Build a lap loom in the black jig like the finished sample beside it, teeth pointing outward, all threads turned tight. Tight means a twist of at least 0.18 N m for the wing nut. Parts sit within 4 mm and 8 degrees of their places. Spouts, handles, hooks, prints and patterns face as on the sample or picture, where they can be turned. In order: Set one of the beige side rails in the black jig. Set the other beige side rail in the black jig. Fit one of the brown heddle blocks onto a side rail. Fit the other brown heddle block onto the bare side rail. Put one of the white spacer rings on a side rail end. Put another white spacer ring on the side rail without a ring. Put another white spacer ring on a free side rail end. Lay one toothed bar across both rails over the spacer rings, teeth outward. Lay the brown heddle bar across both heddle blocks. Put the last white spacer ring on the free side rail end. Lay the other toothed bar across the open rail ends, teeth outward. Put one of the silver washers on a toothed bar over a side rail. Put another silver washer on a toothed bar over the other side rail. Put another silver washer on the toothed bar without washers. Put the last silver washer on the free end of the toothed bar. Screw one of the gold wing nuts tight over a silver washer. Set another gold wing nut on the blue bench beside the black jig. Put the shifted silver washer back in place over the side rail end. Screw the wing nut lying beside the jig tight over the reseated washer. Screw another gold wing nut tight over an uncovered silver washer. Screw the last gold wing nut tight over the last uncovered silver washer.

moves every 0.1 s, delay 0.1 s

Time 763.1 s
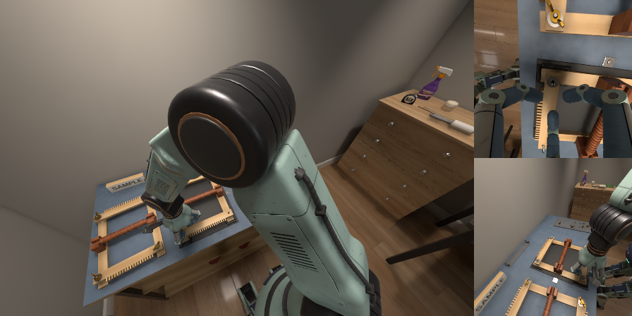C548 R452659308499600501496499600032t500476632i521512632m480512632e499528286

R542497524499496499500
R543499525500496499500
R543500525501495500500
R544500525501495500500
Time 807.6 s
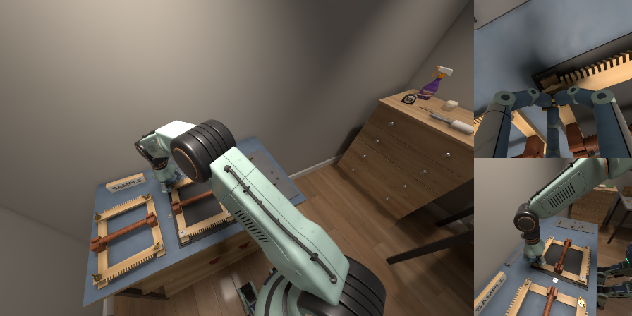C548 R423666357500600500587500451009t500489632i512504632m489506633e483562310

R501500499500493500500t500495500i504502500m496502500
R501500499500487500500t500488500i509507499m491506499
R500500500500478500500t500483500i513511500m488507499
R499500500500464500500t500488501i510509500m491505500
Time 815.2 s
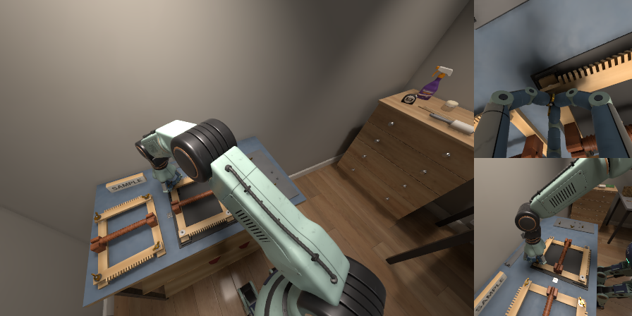C548 R423666357499600501588501452008t500486633i508505633m491508633e483561310

R500500500500499499500t500502499i498498499m502497499
R499500500500498499500t500499500i501500500m499500500
R499500500500497500500t500497500i503502500m497501500
R500500500500495500500t500495500i504502500m495502500
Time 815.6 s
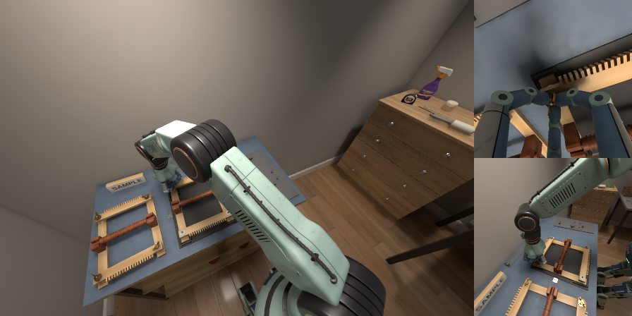C548 R423666357500600501589500454010t500485633i509506633m491509634e483562310

R500500500500488500500t500485500i516509499m485506499
R500500500500480500500t500489500i514508499m483506498
R500500500500466500500i510505500m488504499
R500500500500453500500m496501500
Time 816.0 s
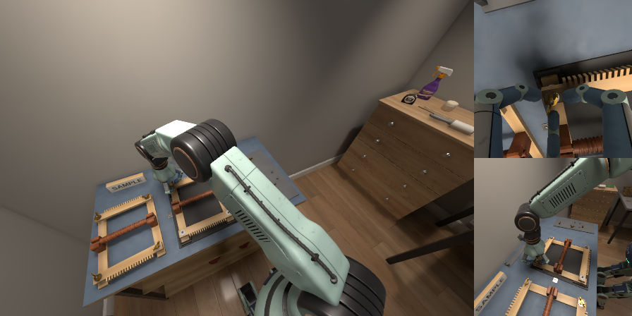C548 R423666357500600501597501475037t500473633i522513632m477514632e483561309

R500500500500447500500m501500501
R500500500500446500500m502499501
R500500500499445500500t500501500
R500500500499446500500
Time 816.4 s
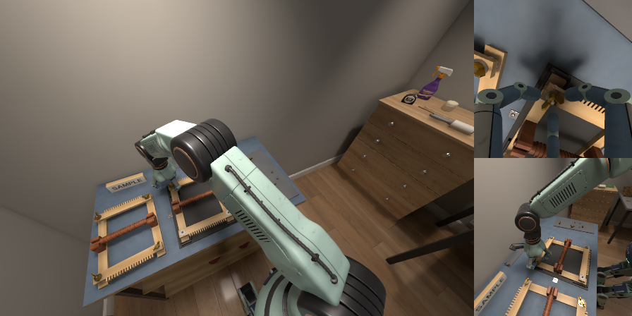C548 R423666357499600501586500551039t500472633i524514633m476514633e483561309

R500500500500446500500
R500500500500445500500
R500500500500445500500
R500501500500446500500
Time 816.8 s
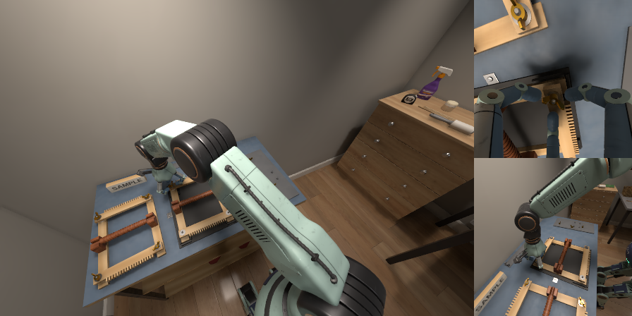C548 R423666357499600501522500597038t500473633i524514633m476514633e483561310

R500500500500446500500
R500500500500445500500
R500500500500445500500
R500500500500446499500
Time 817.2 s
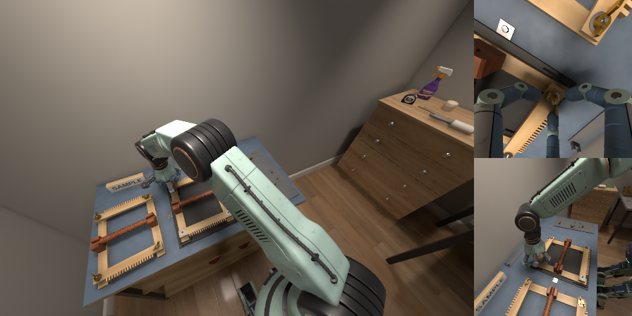C548 R423666357499600501445499584038t500473633i524514633m476514633e483561310

R500500500500445499500
R500500500500446500500
R500500500499445500500
R500500500500445500500
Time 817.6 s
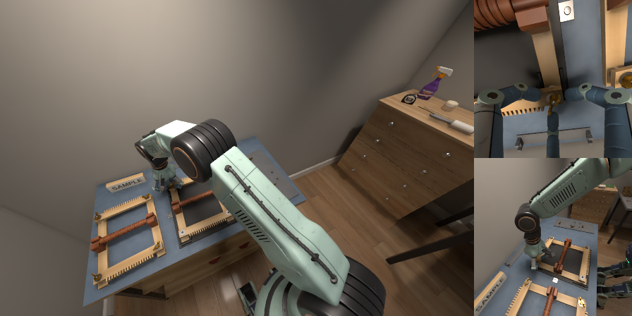C548 R423666357499600501402499518038t500473633i524514633m476514633e483561309

R500500500500446500500
R500500500500449500500
R500500500500466500500
hold
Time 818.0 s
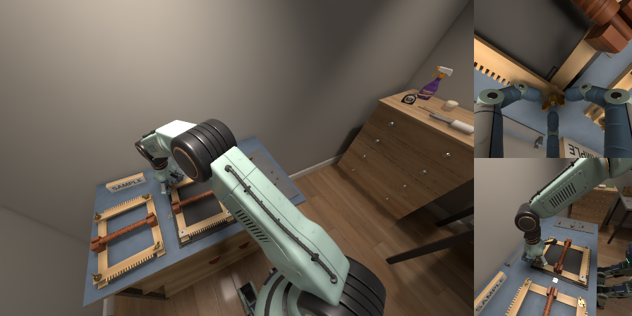C548 R423666357499600501417500445038t500473633i524514633m476514633e483561310

hold
hold
R500500500500494500500t500505500i495497500m505497500
R500500500500488500500
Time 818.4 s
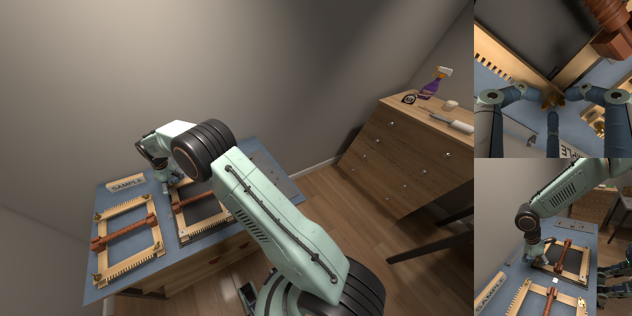C548 R423666357499600501420500440038t500473633i524513633m476514633e483561310

R500500500500486500500
R500500500500487500500t500503500i495497500m505497500
R500500500500492500500t500503500i495497500m505497500
Rt500503500i495497500m505497500
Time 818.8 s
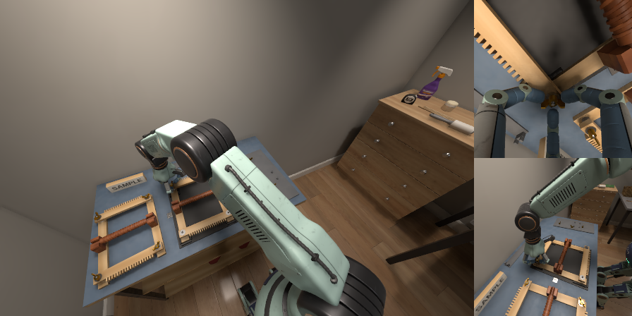C548 R423666357499600501433500426025t500479633i518510633m482510633e483561310

Rt500504500i495497500m505497500
R499500500500501500500t500504500i495497500m505497500
Rt500504500i495497500m505497500
Rt500505499i499500499m503498499
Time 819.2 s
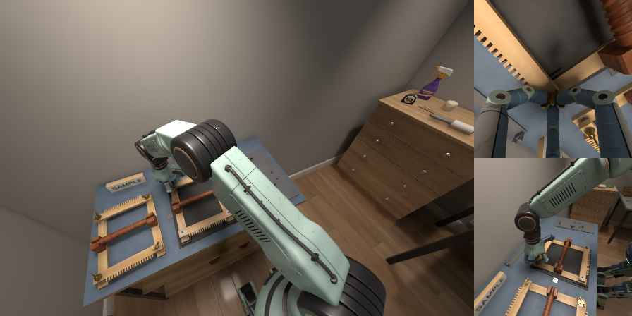C548 R423666357499600501433500426014t500483633i513507633m488507633e483561310

R500500500500501500500t500505499m500500499
Rt500505499
R500501500500502500500t500503497i493497496m507496495
R500501499500503500500t500508493i485492490m515491489
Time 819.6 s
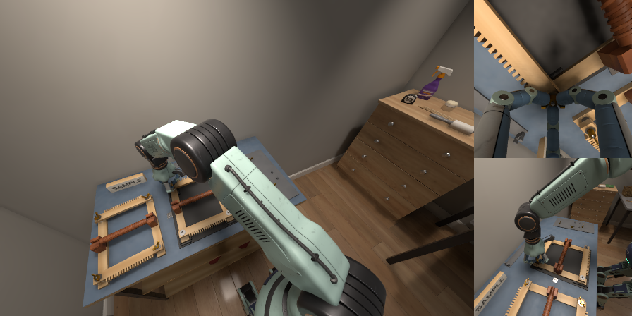C548 R423666357499600501432500426012t500487633i513507633m488507633e483561309

R500500499500506500500t500511491i482490486m519489485
R500500500500511500500i484493488m518490486
R500500501500520500500m520490485
R500500501500529500500t500510493i484496489m518490486
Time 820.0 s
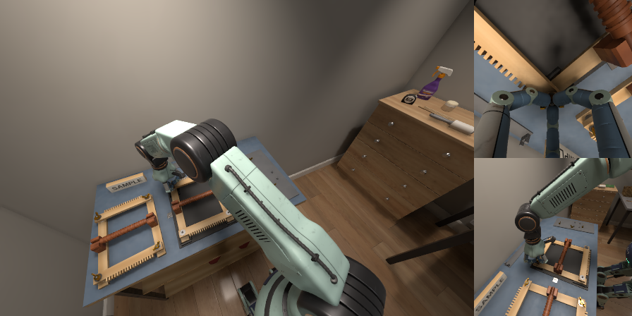C548 R423666357499600501423500436008t500487632i511503632m489506633e483561309

R500500500500540500500
R500500500500549500500t500510492i482496488m518489485
R500500500500553500500t500512491i480495486m520488482
R500500500500553500500t500514489i479494483m522487479
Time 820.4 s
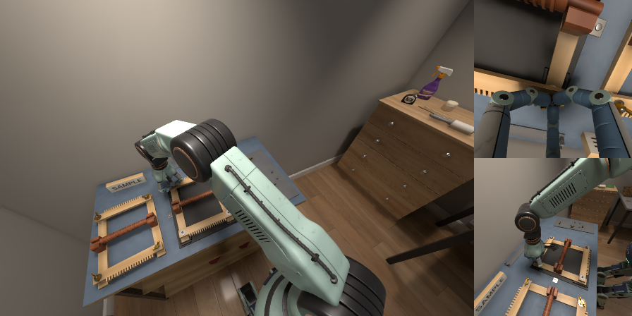C548 R423666357499600501400499494008t500487632i511502632m489506633e483561309

R500500500500553500500i478494482m523486478
R500500500500553500500i477494482
R501500500500546500500t500513490i479495484m521487480
R501500500500539500500t500509493i482498489m517489485
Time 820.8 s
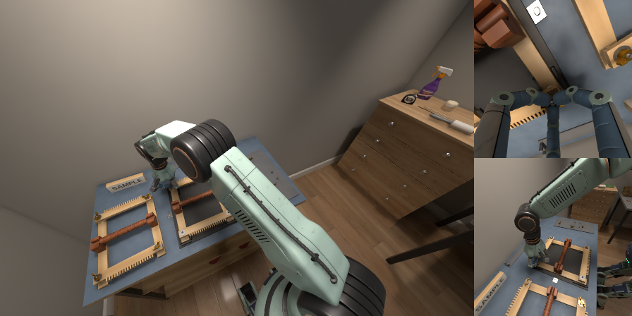C548 R423666357499600501424499565008t500488632i511503632m489507633e483561309

R500500500500536500500
R500500500500536500500t500511491i480497486m519487482
R501500500500535500500t500510492i481498487m518488483
R501500500500535500500i480498486m519487482
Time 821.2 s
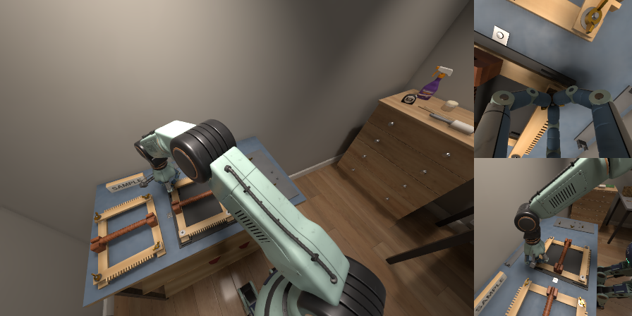C548 R423666357500600501469499595008t500488632i511503632m489507633e483561309

R501500500500535500500i480499487m518487483
R501500500500536500500t500511492i478498485m519485481
R501500500500536500500t500512490i476497483m521484478
R501500500500535500500t500513490i475497482m522483477
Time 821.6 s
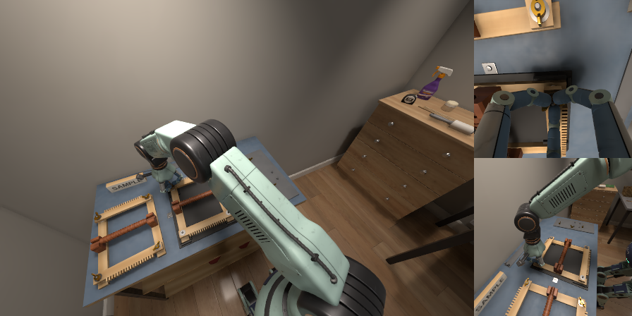C548 R423666357500600501520499598008t500488632i512502632m490508633e483561309

R501500500500536500500i475498481m521483476
R500500500500536500500
R500500500500536501500m521482476
R501500500500535501500
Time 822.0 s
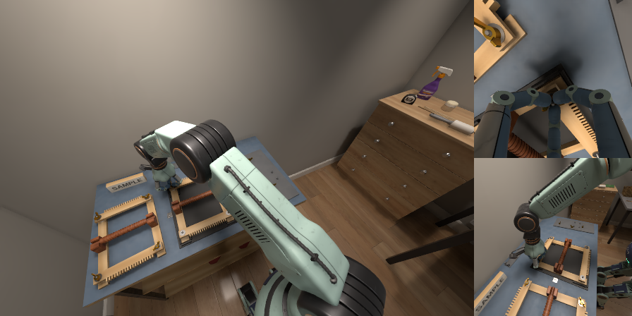C548 R423666357500600501567499574008t500489632i512502632m490508633e483562309

R501500500500536500500
R500500500500534500500i474500481m521481475
R500501500500524500500m520480476
R501500500500512501500t500511491i473504482m519479476
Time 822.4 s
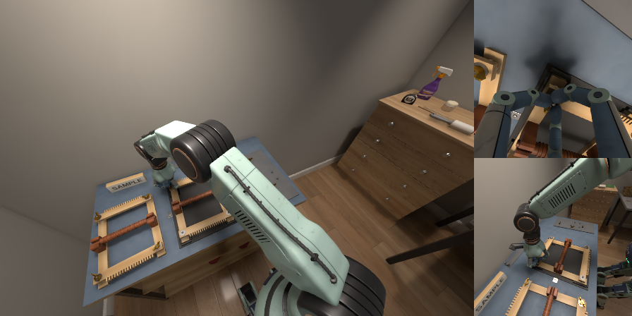C548 R423666357500600501594500534009t500489631i512499632m491510633e483562309

hold
Ri472505482m519478476
hold
Rt500511492i472506482
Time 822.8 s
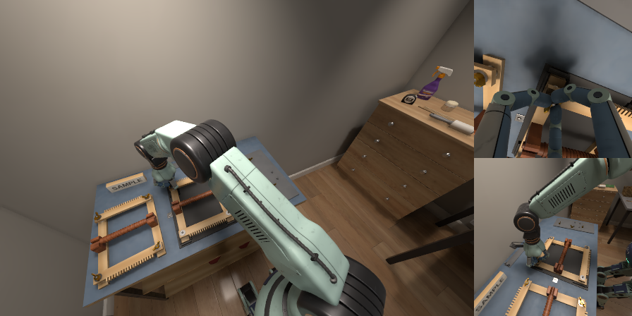C548 R423666357500600500596500529009t500489631i512499632m491510633e483562310

Rt500508494i477504486m517484481
Rt500503498i493500496m506493495
Rt500499500i501500500m499500500
Rt500497500i503502500m497501500
Rt500494500i504504500m495503500
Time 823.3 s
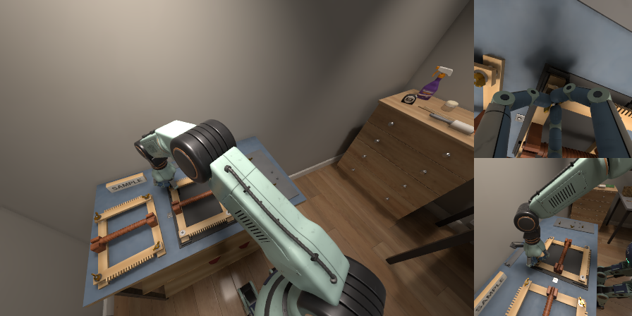C548 R423666357500600500596500529010t500489631i513497632m491510633e483562310

Rt500484502i513514500m485507499
Ri515516501m487504500
R501500500500500500500t500491501i514517500
Ri506514500m497499500
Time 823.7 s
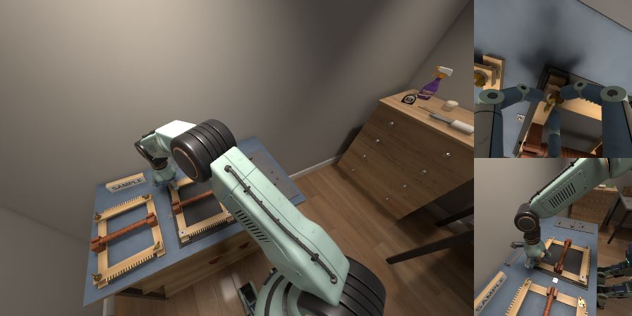C548 R423666357500600501596500528037t500474633i525509632m478515633e483561309

Ri498504501m499499500
R499500500i495498501
Ri495496501
hold
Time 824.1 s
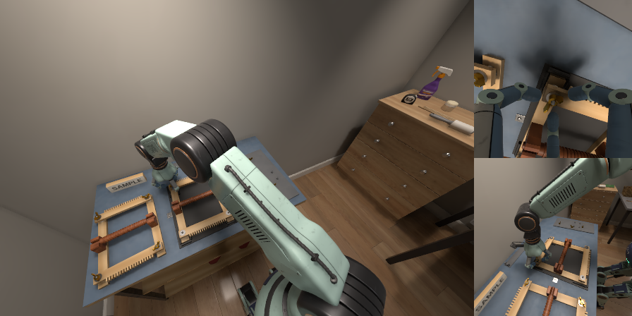C548 R423666357500600501596500528041t500473633i526516633m476514633e483561310

hold
Rt500501500i498499499m502498499
Rt500507497i491495495m510494495
Rt500503499i496497498m505497498
Rt500508496i488493494m512494494
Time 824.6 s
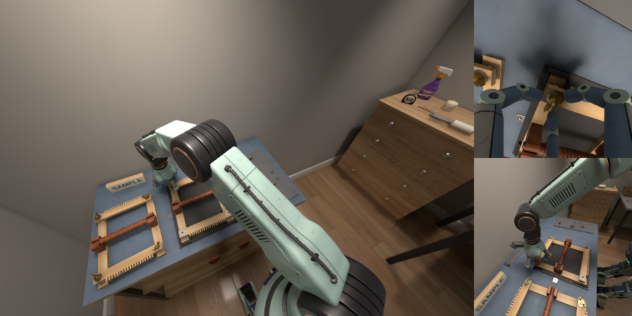C548 R423666357499600501596500528030t500477631i520512630m481511631e483561309

Rt500511494i484490490m515492490
Rt500510495i486492491m512493492
R500496498t500494504i506503504m491505506
R500489497t500490506i509506506
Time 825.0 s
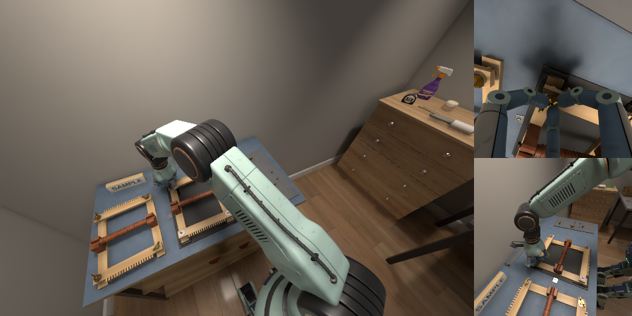C548 R423666357499600501596500528009t500485627i513507628m494504623e483562309

R501482499500499500500t500490506i511507507
R505477502500498500500t500496502
R514478508500494500500i501500500
R526484514500488500500t500501499i498498498
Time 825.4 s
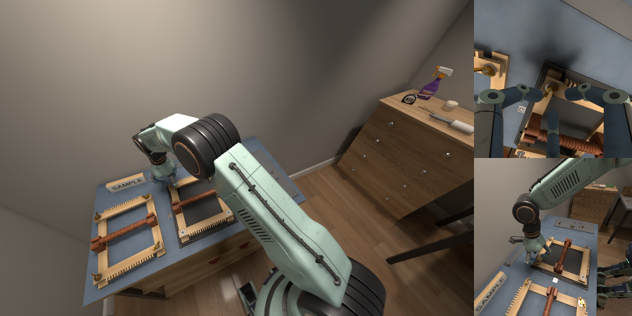C548 R425658358499600501595500531034t500475633i524514635m480512632e485557309

R537490519500483500500i497498498
R543495522500480500500
R546499523500478499500
R547500524500478499500
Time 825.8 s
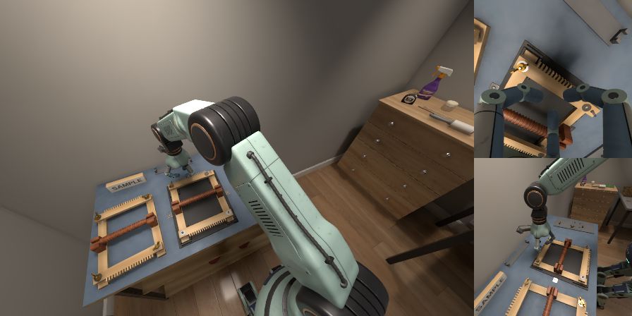C548 R441654366499600501584500554032t500476632i521512633m480512632e494550311

R547500524499478499500
R547500524499478500500
R546500524500478500500
R546500524500478500500
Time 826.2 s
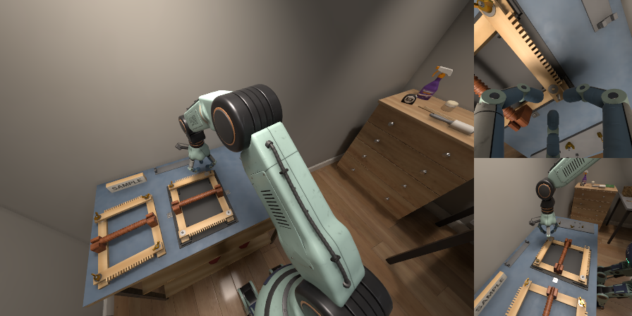C548 R462654377499600500562500579032t500476632i521512633m480512632e503546316

R546500523500478499500
R546500523500478499500
R547500524500478500500
R546500524501478500500
